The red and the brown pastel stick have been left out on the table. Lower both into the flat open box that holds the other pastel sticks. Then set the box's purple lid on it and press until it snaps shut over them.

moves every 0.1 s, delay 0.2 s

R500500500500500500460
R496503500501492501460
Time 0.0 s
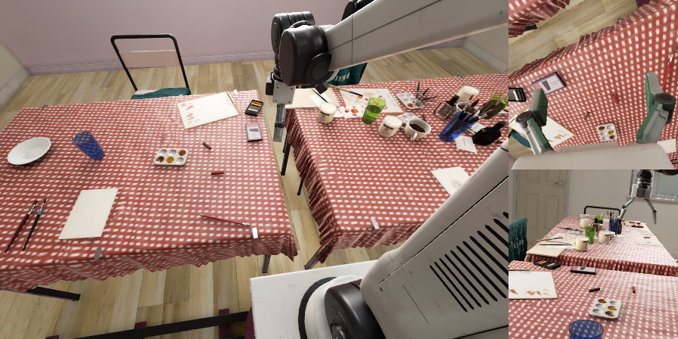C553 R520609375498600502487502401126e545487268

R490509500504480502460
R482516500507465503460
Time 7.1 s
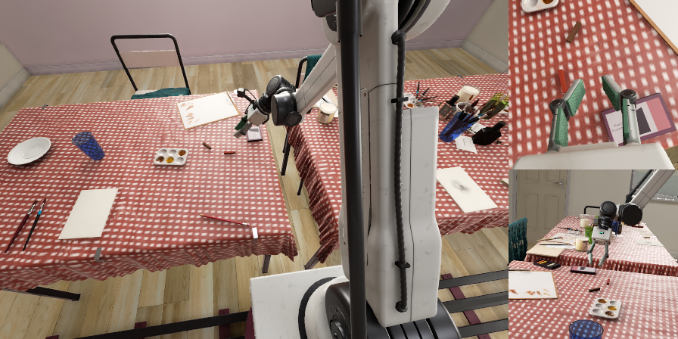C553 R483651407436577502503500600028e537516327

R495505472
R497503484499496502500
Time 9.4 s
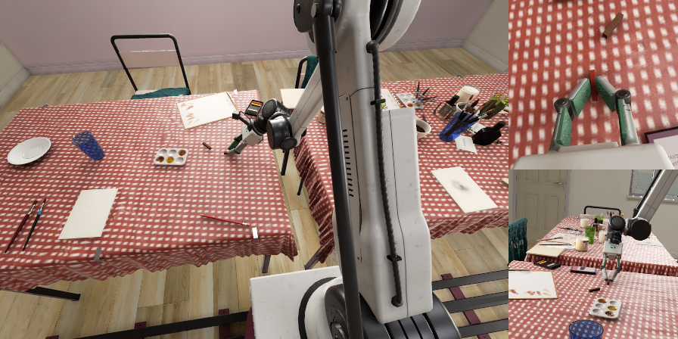C553 R477662395432573497495500600009e533522332

hold
hold
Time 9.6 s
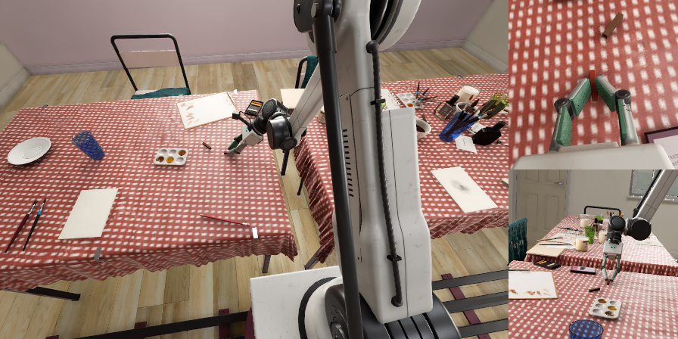C553 R477662395432573497495500600009e533522332

R500500500
hold
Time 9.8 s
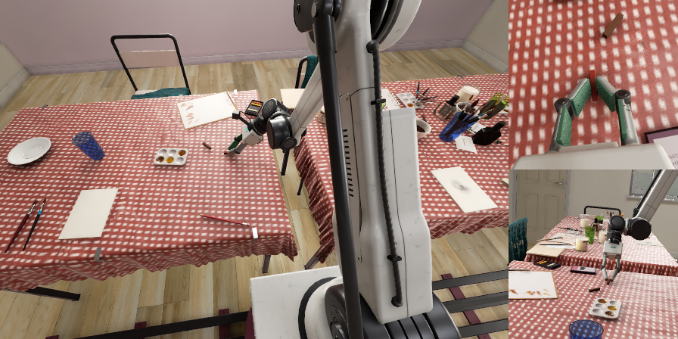C553 R477662395432573497495500600009e533522332

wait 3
R502486505500501499500
R504474512500503498500
R511469529500506497500
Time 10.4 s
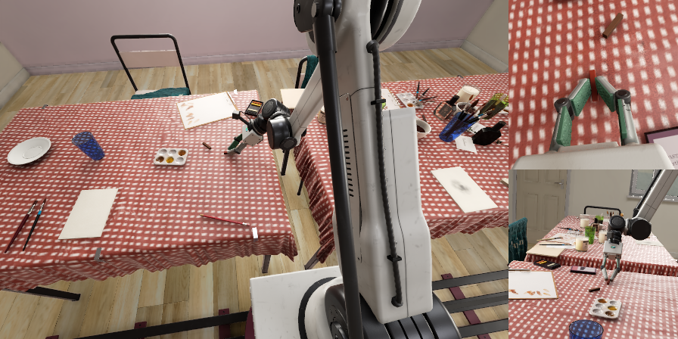C554 R477661396432573497495500600009e533522332

R517473547500508497500
R522480562500510497500
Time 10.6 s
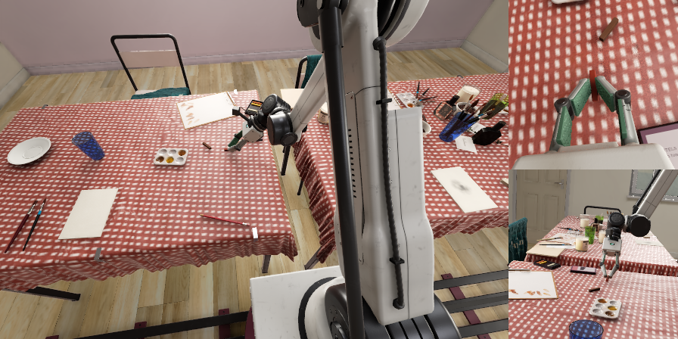C553 R479656399434575498497500600009e534518329

R525484569500510496500
R526487572500511496500
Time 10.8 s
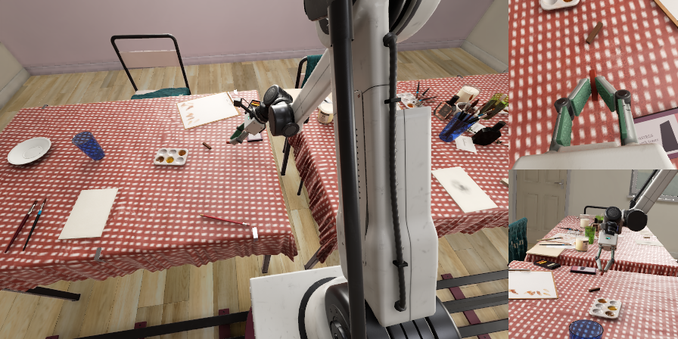C553 R482653407435576501502500600009e536518329

R527490572500511496500
R528494573500511496500
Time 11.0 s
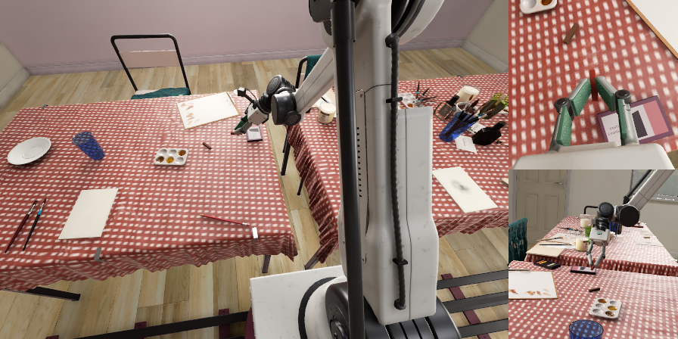C553 R486650419437577504507501600009e538520331

R529496573500511496500
R530500573500511495500
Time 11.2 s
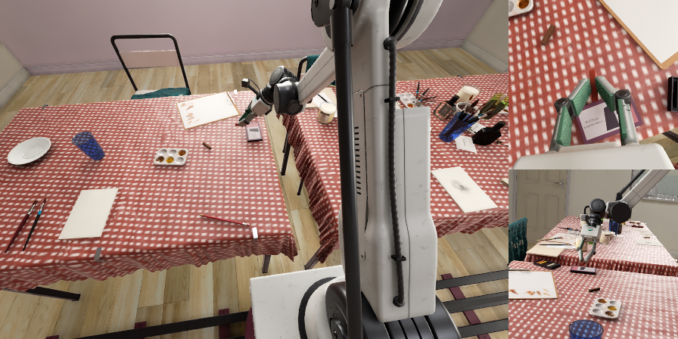C553 R490649430439579507513501599009e539522333

R531503573500511495500
R530505572500511495500
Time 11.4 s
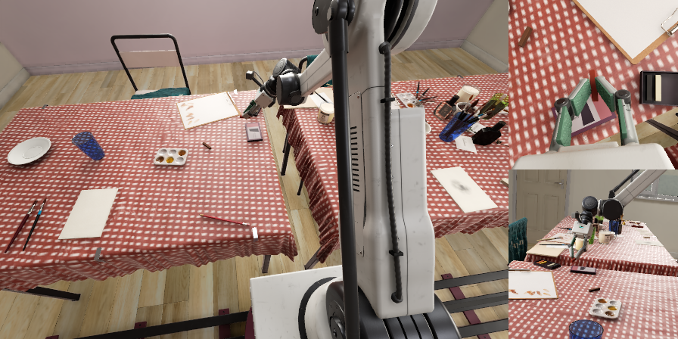C553 R495649441441580510518501598009e541526337

R528507569500511496500
R520510558500510496500
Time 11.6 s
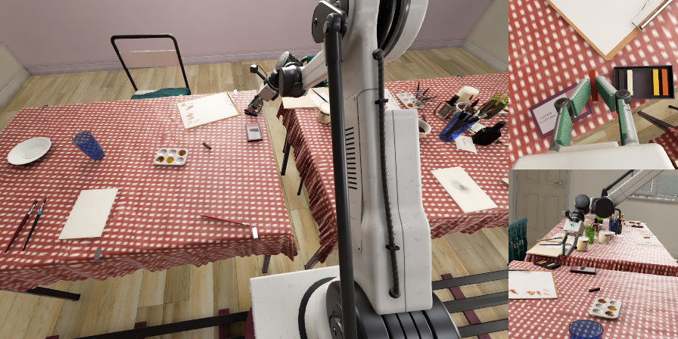C553 R499649453444582513524501597009e542532341

R510513544500509497500
R502511527
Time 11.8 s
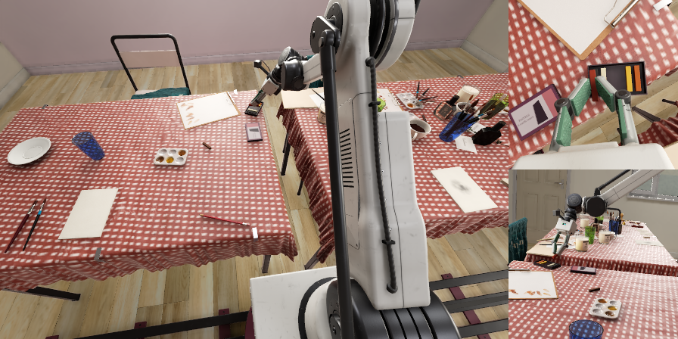C553 R503650463446583515529501596009e543538345

hold
hold
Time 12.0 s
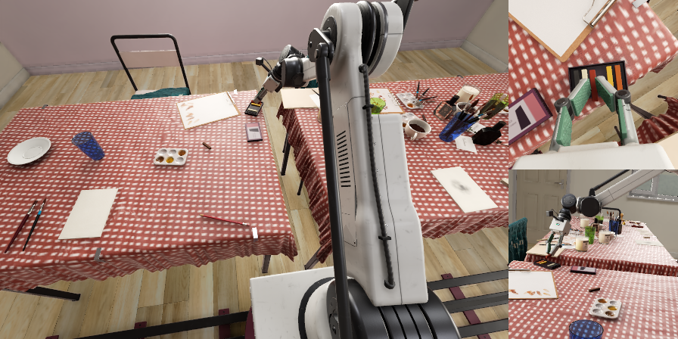C553 R504652468448584517533501594009e543542348

hold
hold
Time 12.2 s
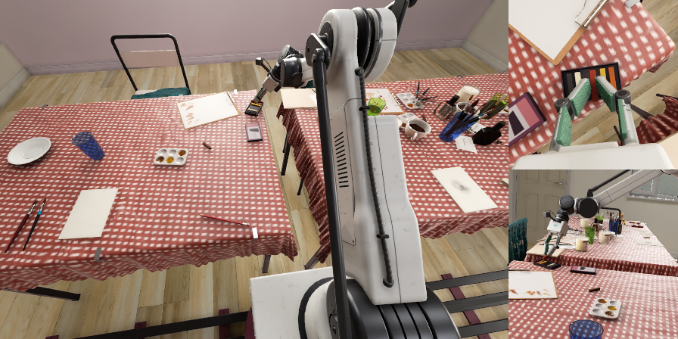C553 R504653469449584518534500594009e543543348

hold
R497510500
R495518501
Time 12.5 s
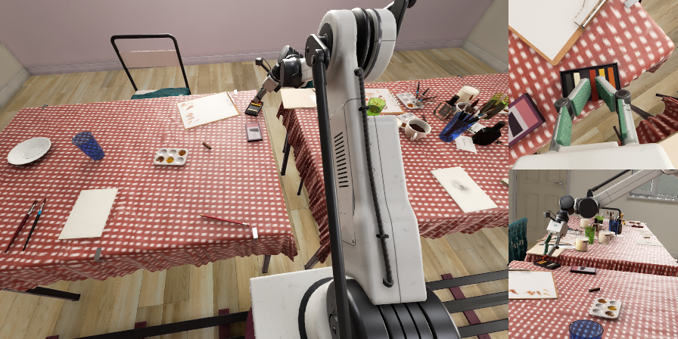C553 R504653470449584518534500594009e543543348

R495522501
R497518501
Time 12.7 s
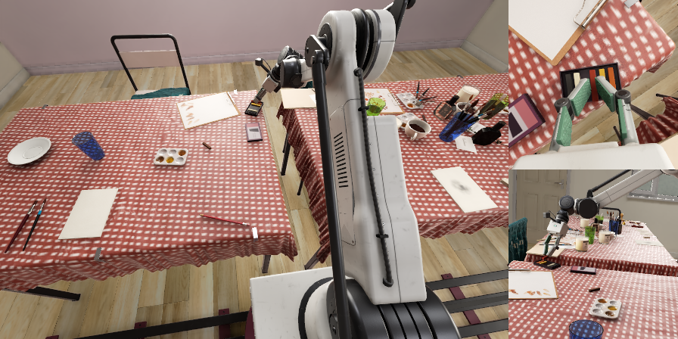C553 R503655470449584518534500594009e543544349

R499511500
R499506500500500500510
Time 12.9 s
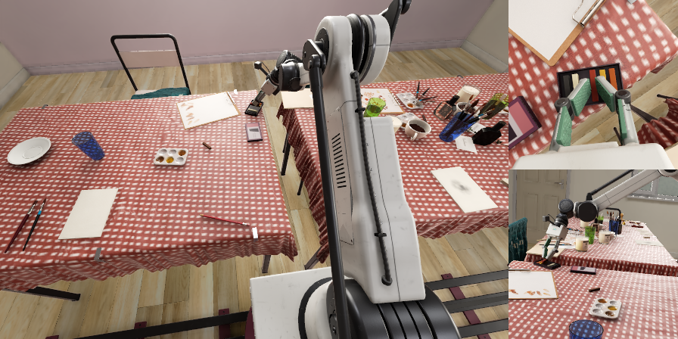C553 R503659470449584518534500594009e542546350

R500502500500500500508
R500501500
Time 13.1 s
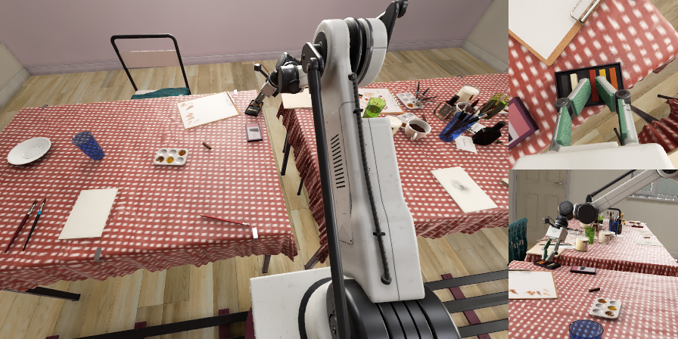C553 R502660470449584518534500594012e542547350

hold
hold
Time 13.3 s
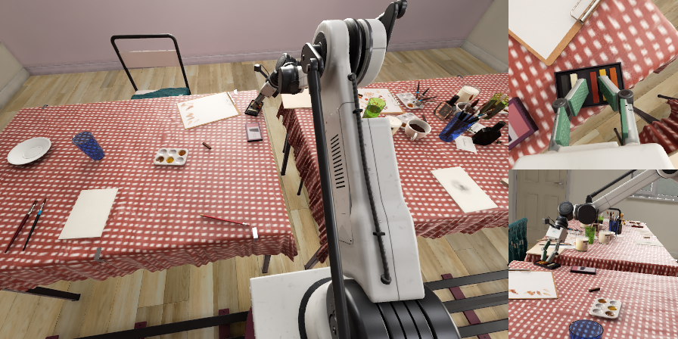C553 R502660470449584518534500594017e542547351

hold
R498487497501501500511
R494475492501503501500
R484470477501505503500
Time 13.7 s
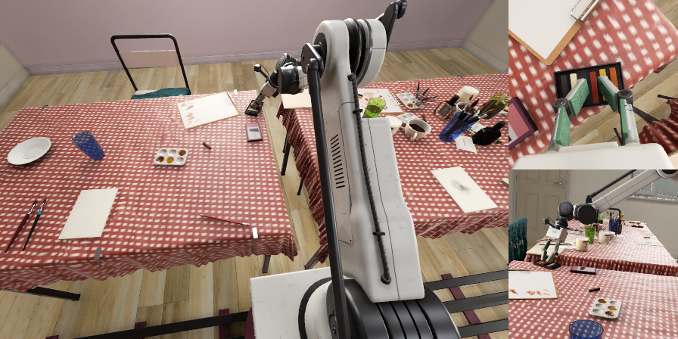C553 R502660470449584518534500594017e542546350

R474474462502507505500
R465481451502507506500
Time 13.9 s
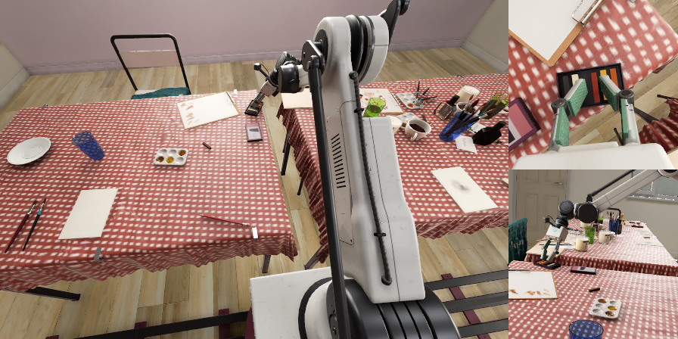C553 R501656468449583520535500594028e542541348

R461485444503508506500
R460489441503508506500
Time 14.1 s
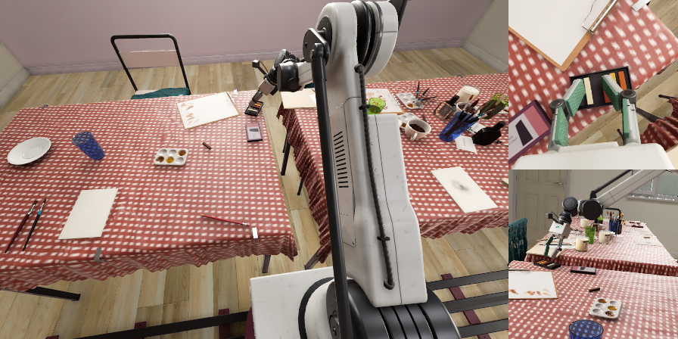C554 R497652462447582523539500592028e540534343

R460491440503508506500
R460492439503508506500
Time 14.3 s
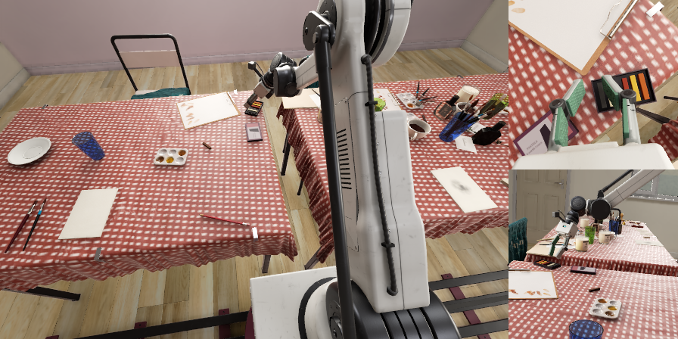C554 R491650454446580526543500590028e537527337

R460495439502508506500
R461497438503508506500
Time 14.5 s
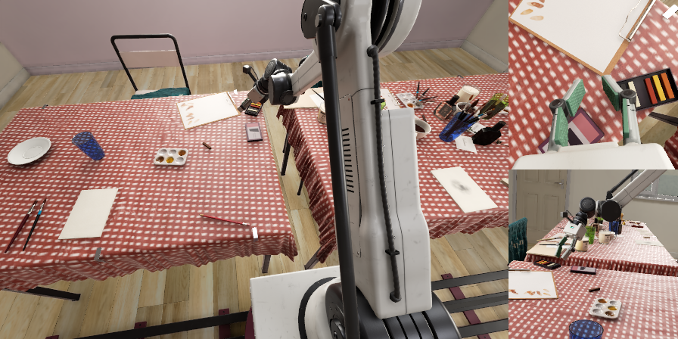C553 R485648444444577530547499588028e535522332

R461499438503508506500
R462502438503508506500
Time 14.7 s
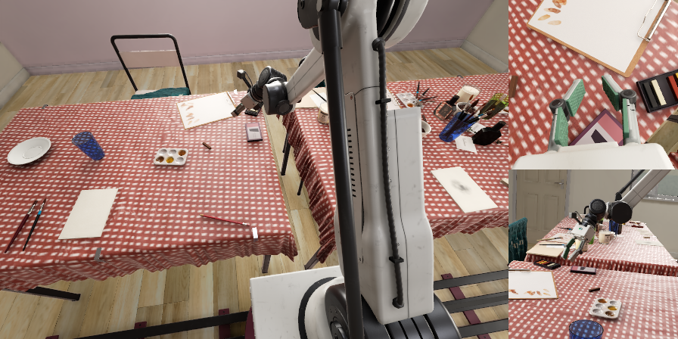C553 R479648435443575534551500586028e532518327

R462503438503508506500
R463505439503508505500
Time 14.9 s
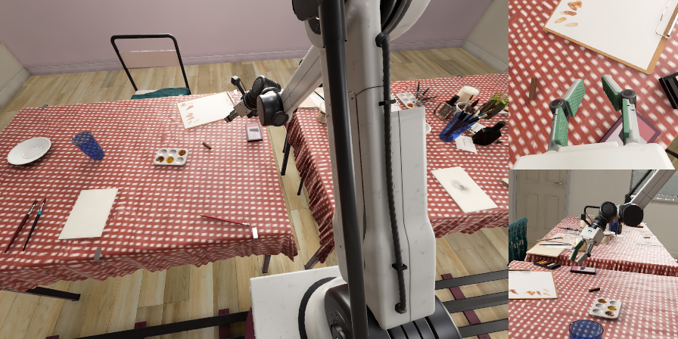C553 R472647425443572538555499583028e528515323

R464506442503507505500
R468509455503507504500
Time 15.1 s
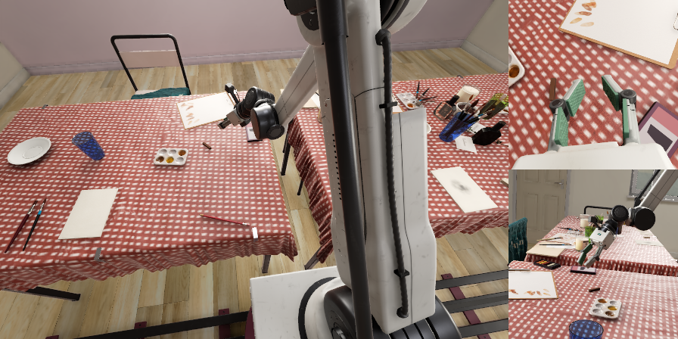C553 R467648416442570542559500581028e525513320

R473511471503505504500
R482510486502504503500
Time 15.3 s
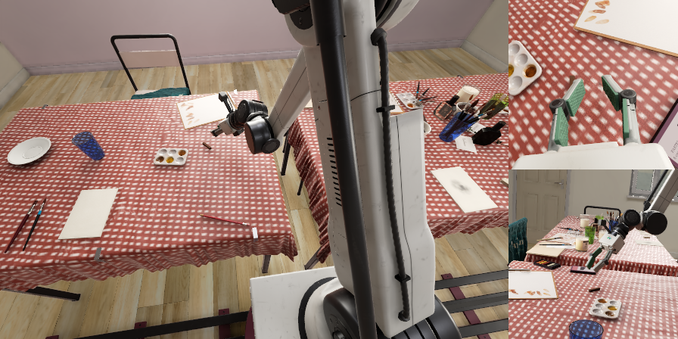C553 R461649407442568546562500578028e521512318

hold
hold
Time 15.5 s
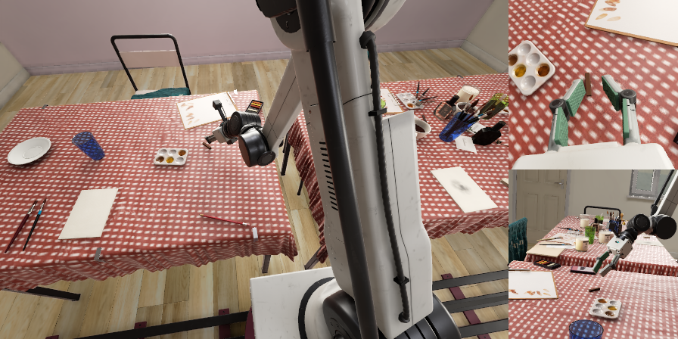C553 R457651402443566549565500576028e518513318

hold
hold
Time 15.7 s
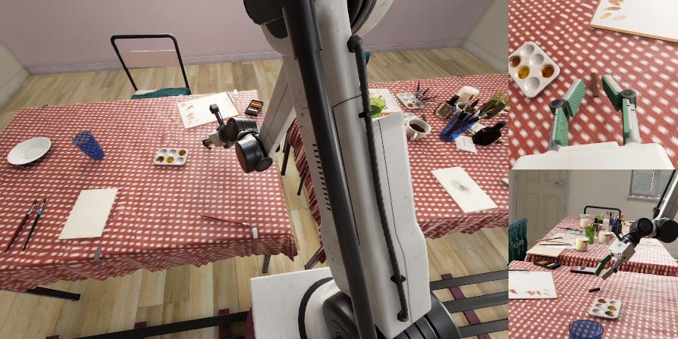C553 R455652401442565550566500575028e517514318

R497508503
R495516505
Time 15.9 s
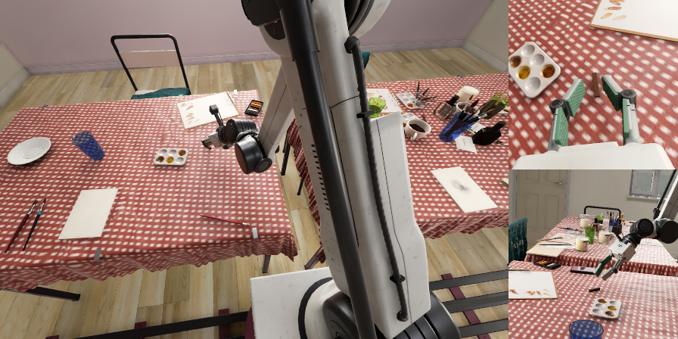C553 R455652401442565550566500575028e517514318

R493523507
R493525507
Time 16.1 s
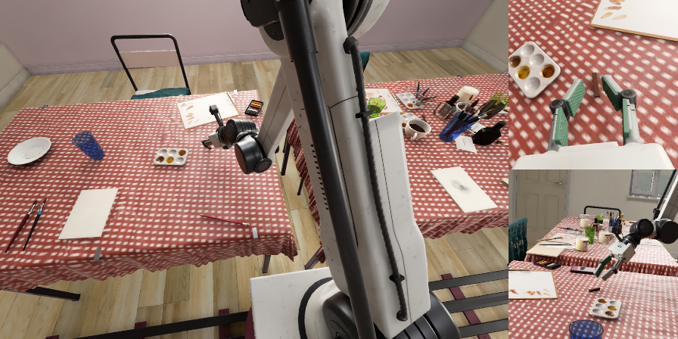C553 R455654402442565550566500575028e516516319

R495522505
R496517503
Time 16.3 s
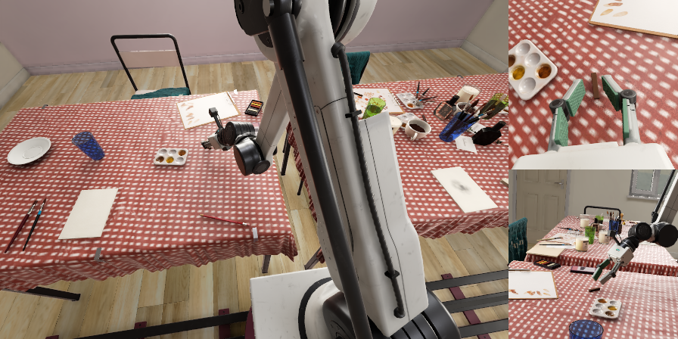C553 R453658403442565550566500575028e514519322

R498510502
hold
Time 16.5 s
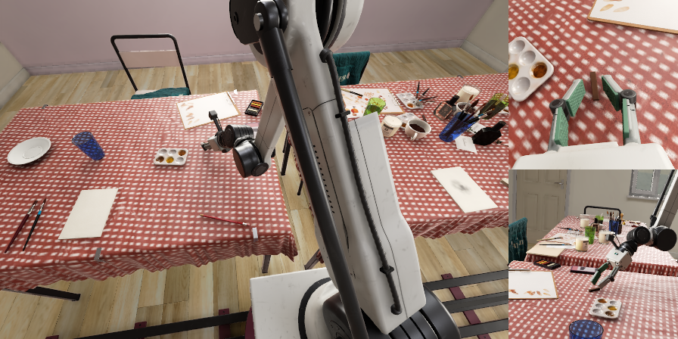C553 R453661404442565550566500575028e513521325

hold
R500500500500500500479
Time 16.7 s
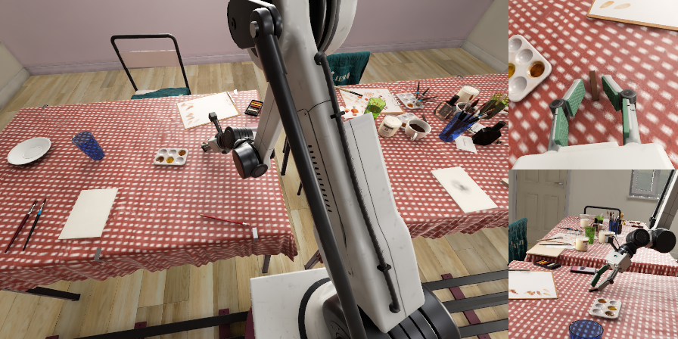C553 R452662404442565550566500575028e512522325

R500500500
hold
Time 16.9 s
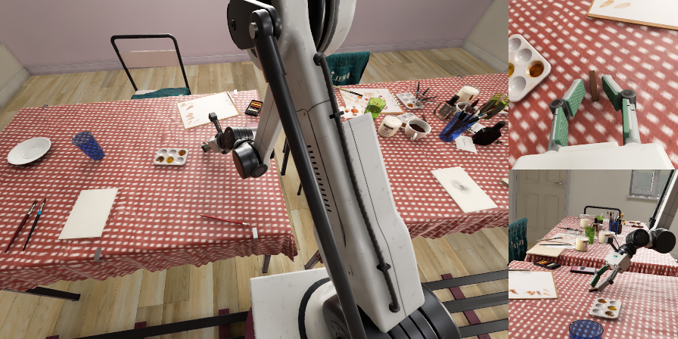C553 R452662404442565550566500575027e512522325

hold
hold
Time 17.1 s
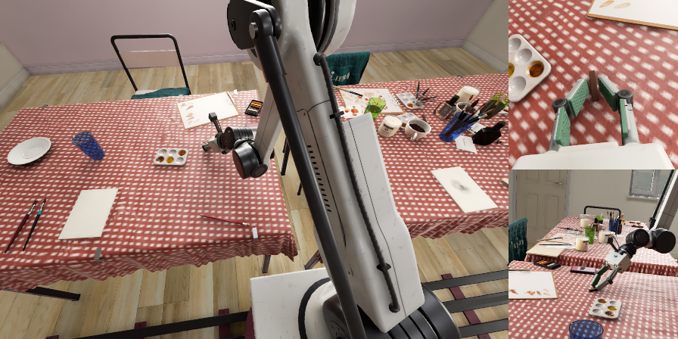C553 R452662404442565550566500575010e512522325

hold
hold
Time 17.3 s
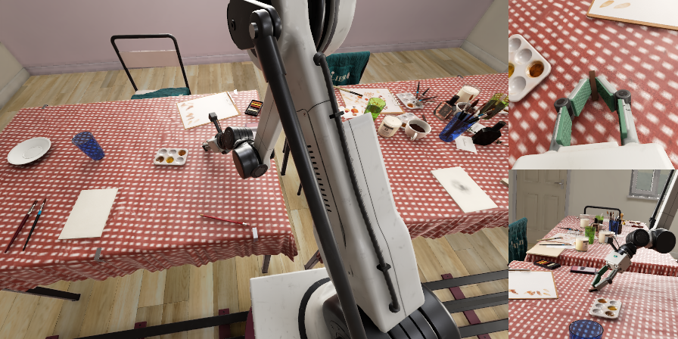C553 R452662404442565550566500575009e512522325

hold
R502488502500499499500
R506476507499497499500
R516471519499495498500
